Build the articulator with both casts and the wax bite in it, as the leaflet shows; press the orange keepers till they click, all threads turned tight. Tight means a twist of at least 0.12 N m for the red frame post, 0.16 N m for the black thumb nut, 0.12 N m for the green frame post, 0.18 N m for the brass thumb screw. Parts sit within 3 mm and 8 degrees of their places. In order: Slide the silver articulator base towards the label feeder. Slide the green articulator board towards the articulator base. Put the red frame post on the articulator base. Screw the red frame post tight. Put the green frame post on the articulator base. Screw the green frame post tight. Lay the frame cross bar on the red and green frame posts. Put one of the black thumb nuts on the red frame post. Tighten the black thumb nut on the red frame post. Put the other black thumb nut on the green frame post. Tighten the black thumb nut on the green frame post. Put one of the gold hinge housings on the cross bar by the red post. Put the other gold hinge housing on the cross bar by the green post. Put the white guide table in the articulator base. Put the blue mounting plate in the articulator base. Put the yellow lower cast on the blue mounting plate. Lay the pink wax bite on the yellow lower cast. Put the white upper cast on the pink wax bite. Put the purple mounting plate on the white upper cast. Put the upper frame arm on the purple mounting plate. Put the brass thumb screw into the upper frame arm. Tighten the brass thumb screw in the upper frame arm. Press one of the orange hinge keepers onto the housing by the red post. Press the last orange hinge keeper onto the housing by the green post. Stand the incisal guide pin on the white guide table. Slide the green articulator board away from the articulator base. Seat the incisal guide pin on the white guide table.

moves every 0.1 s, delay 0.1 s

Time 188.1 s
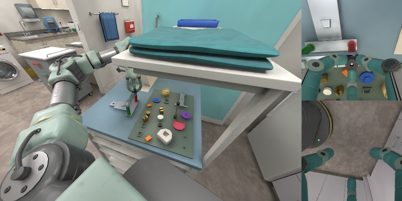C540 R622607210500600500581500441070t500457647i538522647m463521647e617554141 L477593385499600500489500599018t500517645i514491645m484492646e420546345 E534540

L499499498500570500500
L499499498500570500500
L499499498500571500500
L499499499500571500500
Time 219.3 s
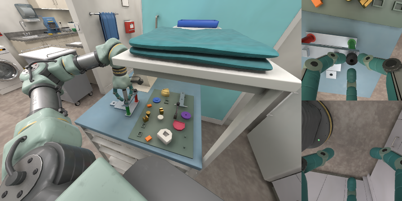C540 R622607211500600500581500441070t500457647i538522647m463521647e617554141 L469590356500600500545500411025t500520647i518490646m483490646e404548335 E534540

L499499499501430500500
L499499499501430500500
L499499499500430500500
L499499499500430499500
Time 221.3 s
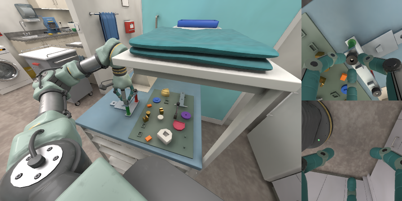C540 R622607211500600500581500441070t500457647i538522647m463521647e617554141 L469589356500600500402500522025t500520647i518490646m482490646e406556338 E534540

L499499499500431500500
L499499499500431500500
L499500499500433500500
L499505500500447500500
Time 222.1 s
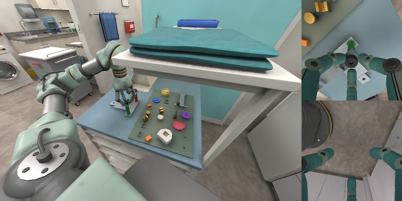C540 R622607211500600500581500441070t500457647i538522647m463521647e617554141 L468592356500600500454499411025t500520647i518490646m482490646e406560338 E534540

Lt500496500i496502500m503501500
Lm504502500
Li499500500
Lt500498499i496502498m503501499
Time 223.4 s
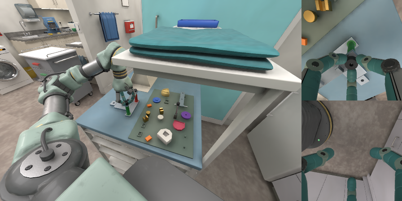C540 R622607211500600500581500441070t500457647i538522647m463521647e617554141 L468593356500600500455499410019t500517646i516491646m485491646e406561338 E534540

L500498499500564500500
L499498499500569500500
L499498499500570499500t500493497i491507495m510503495
L499498499500570499500t500492497i490508495m512504495
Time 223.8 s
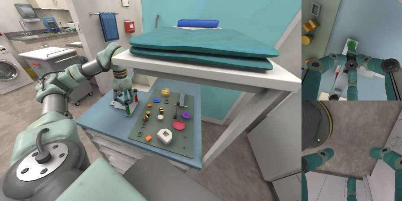C540 R622607211500600500581500441070t500457647i538522647m463521647e617554141 L469593356499600500413499451019t500517646i515491646m484492646e406559338 E534540

L499498499500570500500t500491496i489509494m513504494
L500498499500570500500
L500498499500571500500m513505494
L500498499500571500500
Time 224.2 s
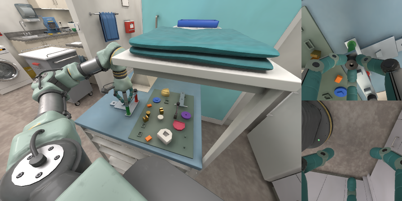C540 R622607210500600500581500441070t500457647i538522647m463521647e617554141 L468593356500600500405500530019t500517646i514491646m484492646e405556337 E534540

L500498499500571500500
L500498499501571500500
L499498499500571500500
L499498499500571500500
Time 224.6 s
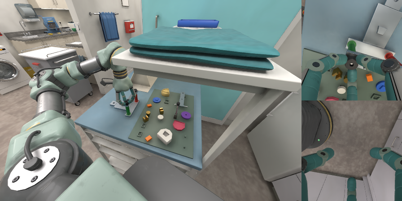C540 R622607210500600500581500441070t500457647i538522647m463521647e617554141 L469593356500600500457500590018t500517646i515491646m484492646e405554336 E534540

L499498499500570500500
L500498499500570500500
L499498499500570499500
L499498499500571500500
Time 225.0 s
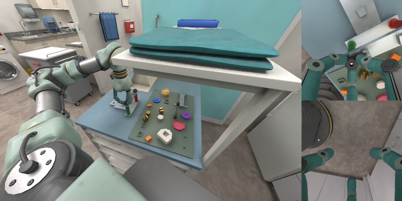C540 R622607210500600500581500441070t500457647i538522647m463521647e617554141 L469593356499600500536500593018t500517646i515491646m484492646e404553336 E534540

L499498499500571500500
L500498499500571500500i490509494m513504494
L499498499500571500500
L499498499500570500500
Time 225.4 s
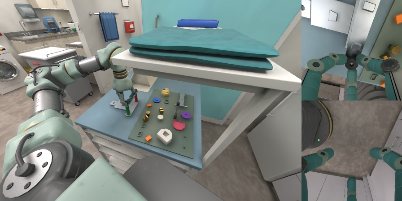C540 R622607210500600500581500441070t500457647i538522647m463521647e617554141 L469593356500600500593500538019t500517646i515491646m484492646e404551336 E534540

L499498499500570499500
L499498499500570500500
L499498499500571500500
L499498499500571500500
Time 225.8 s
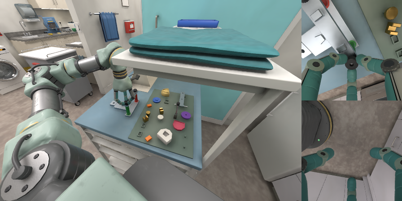C540 R622607210500600500581500441070t500457647i538522647m463521647e617554141 L469593356500600500591500459018t500517646i515492646m485492646e403550335 E534540

L499498499500571500500
L499498499500571500500t500493497i491507495m509503496
L500498499500571500500t500498499i497502499m503501499
L500498499500567500500t500501500i501500500m499500500
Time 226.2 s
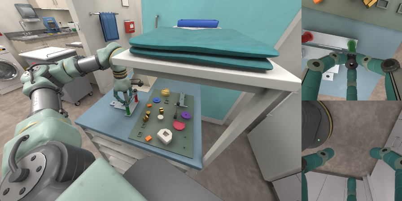C540 R622607210500600500581500441070t500457647i538522647m463521647e617554141 L468593356500600500532500405019t500517646i515492646m485491646e403549335 E534540

L500498499500548500500t500502500i502499500m499499500
L499498499500526500500
hold
hold
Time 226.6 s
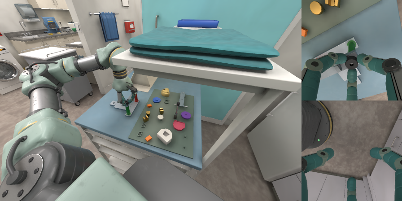C540 R622607211500600500581500441070t500457647i538522647m463521647e617554141 L469593356500600500472500404023t500519646i517490646m483491646e403548335 E534540

hold
hold
L500493499500496500500
L500488499500490500500
L500487500500472500500
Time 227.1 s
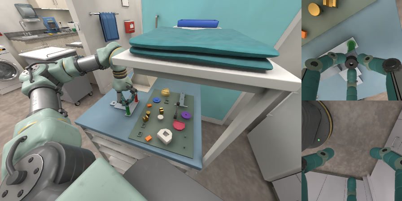C540 R622607211500600500581500441070t500457647i538522647m463521647e617554141 L468592356500600500471500404023t500519646i518490647m483490646e403548335 E534540

L499492499500454500500
L499497499500440500500t500501500m499500500e502499501
L499499499500434500500i500499500
L499499499500433500500
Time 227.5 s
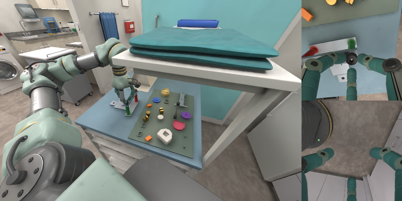C540 R622607211500600500581500441070t500457647i538522647m463521647e617554141 L469589356500600500514500401023t500520646i518490646m483490646e404548335 E534540

L500498499500432500500i501499500m499499500
L500499499500432500500
L500499500501432500500
L499499499501432500500
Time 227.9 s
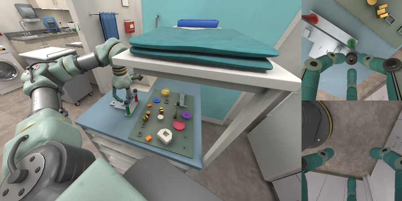C540 R622607211500600500581500441070t500457647i538522647m463521647e617554141 L469589356500600500579500439025t500520646i518489646m482490646e404548336 E534540

L499499499500432500500
L499499499500432500500
L499499499500432500500t500501500
L500499499500432500500
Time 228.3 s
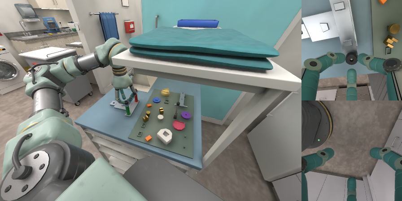C540 R622607211500600500581500441070t500457647i538522647m463521647e617554141 L469589356500600500599500513026t500520646i518489647m482490646e404550336 E534540

L500499499500432500500
L499499499500432500500
L499499500500433500500
L499499499500433500500
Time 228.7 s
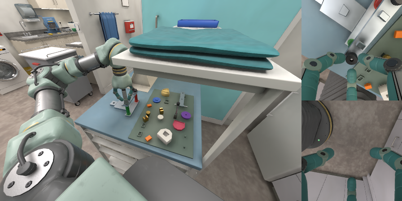C540 R622607211500600500581500441070t500457647i538522647m463521647e617554141 L469589356500600500561500580026t500521646i518489647m482490646e405552337 E534540

L500499499501432500500
L500499499500432500500
L500499499500432500500
L499499499500432500500
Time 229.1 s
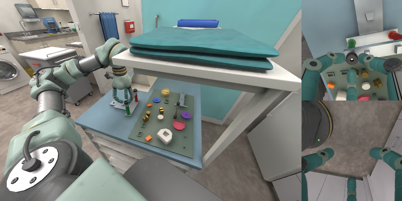C540 R622607211500600500581500441070t500457647i538522647m463521647e617554141 L469589356500600500487500599026t500521646i518489647m482490646e405554337 E534540

L499499499500432500500
L499499499500432500500
Re501500502 L499499500500432500500e501500501
L499499500500432500500
